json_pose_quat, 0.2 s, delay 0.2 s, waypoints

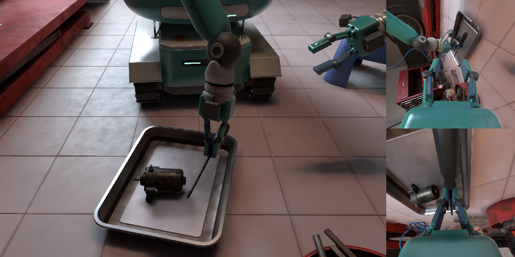R 626 -30 98, 24 -11 -96, 46 89 1, 6. L 536 224 280, 7 -90 -42, -4 42 -91, 48. Camera 1184 -122 566, -81 7 -58, 9 100 0
{"right": {"position": [0.626, -0.030, 0.098], "rotation": [0.130, 0.233, 0.963, -0.026], "gripper": 0.006}, "left": {"position": [0.536, 0.224, 0.280], "rotation": [0.021, -0.036, 0.842, -0.537], "gripper": 0.048}}

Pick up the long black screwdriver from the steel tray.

{"right": {"position": [0.605, 0.002, 0.157], "rotation": [0.075, 0.362, 0.929, -0.026], "gripper": 0.000}, "left": {"position": [0.536, 0.224, 0.279], "rotation": [0.022, -0.034, 0.845, -0.533]}}
